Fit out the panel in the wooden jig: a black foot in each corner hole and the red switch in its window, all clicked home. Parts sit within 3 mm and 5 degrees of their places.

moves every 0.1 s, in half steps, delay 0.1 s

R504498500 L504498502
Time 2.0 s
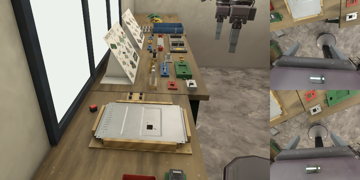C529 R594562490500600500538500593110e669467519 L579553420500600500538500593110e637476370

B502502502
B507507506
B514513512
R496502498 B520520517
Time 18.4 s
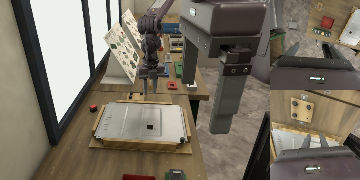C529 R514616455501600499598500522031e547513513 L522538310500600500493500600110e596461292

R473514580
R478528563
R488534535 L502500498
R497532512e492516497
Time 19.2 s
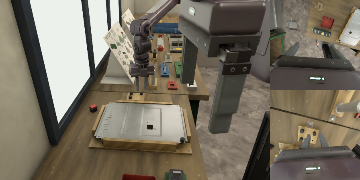C529 R507624475500600499598500522031e554517518 L522538310500600500492500600110e596461291

hold
hold
R500498498
R500498496
hold
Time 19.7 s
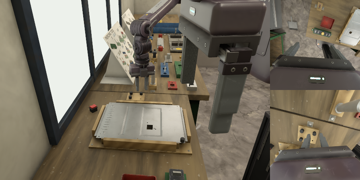C529 R507624475500600499598500522031e554517518 L522538310500600500493500600110e596461292

hold
hold
R502516498
R500534498500500500469
R500528500
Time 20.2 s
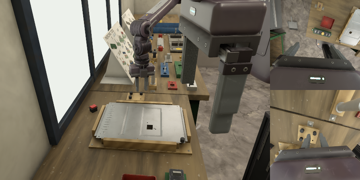C529 R507625475500600499598500522031e553517518 L522538310500600500493500600110e596461292

R500512500
hold
R504500500
hold
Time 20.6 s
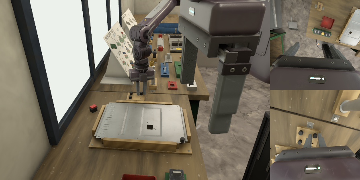C529 R506630475500600499598500522015e552519517 L522538310500600500493500600110e596461292

hold
hold
hold
hold
R502478500
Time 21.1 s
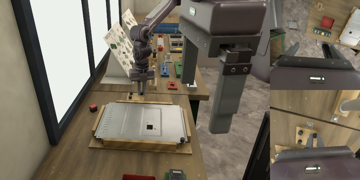C529 R507630475500600499598500522013e552519517 L522538310500600500493500600110e596461291

R504456498
R515436487
R530426476
R553444457
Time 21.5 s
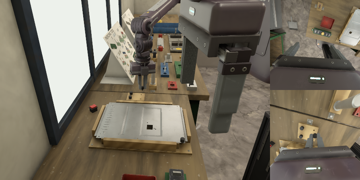C529 R509619473500600499598500522013e555517519 L522538310500600500493500600110e596461292

R570470440
R578488433
R581498429e475498486
R583500429e463498480
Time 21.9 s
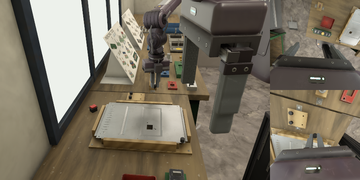C529 R524613460500600500598500522013e557516520 L522538310500600500493500600110e596461292

R581500431e452500471
R574504437e446504465
R566508444
R547516461
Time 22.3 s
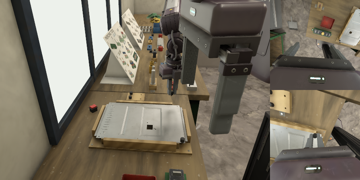C529 R540614445500600500598500522013e547516514 L522538310500600500493500600110e596461291

R525522480
R512516495
R504506500
hold
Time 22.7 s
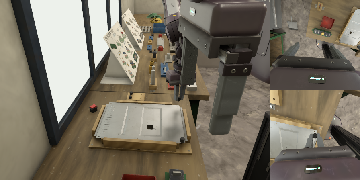C529 R545617441501600500598500522013e541519508 L522538310500600500493500600110e596461292

hold
hold
hold
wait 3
R502512500
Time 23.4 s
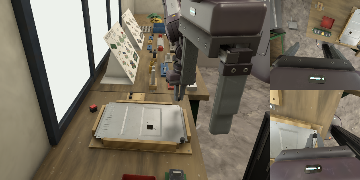C529 R545617441501600500598500522013e541519508 L522538310500600500493500600110e596461291

R500524500
R500524500
R502518502
R502514500
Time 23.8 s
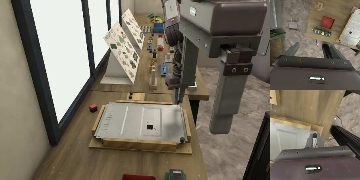C529 R545621441501600500598499522013e540521508 L522538310500600500493500600110e596461291

R502510500
hold
hold
R502500500
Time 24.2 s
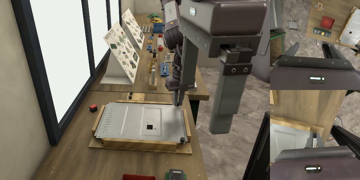C529 R545624441501600500598500522013e540522507 L522538310500600500493500600110e596461291

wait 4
R502500502
hold
hold
R502506500
R502514500
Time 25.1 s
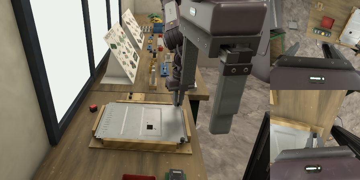C529 R545624441500600500598500522013e540522508 L522538310500600500493500600110e596461291

R502514500
R502518502
R502518502
hold
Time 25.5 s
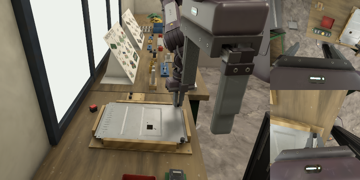C529 R545625441500600500598500522013e540523507 L522538310500600500493500600110e596461291

hold
hold
R502520502
R502522502
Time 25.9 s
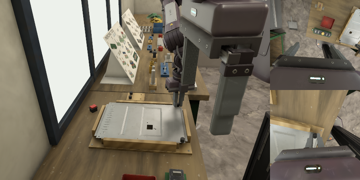C529 R545625441500600500598500522013e540523507 L522538310500600500493500600110e596461292

hold
hold
R502510502
R502502502500500500510
R502500502500500500507
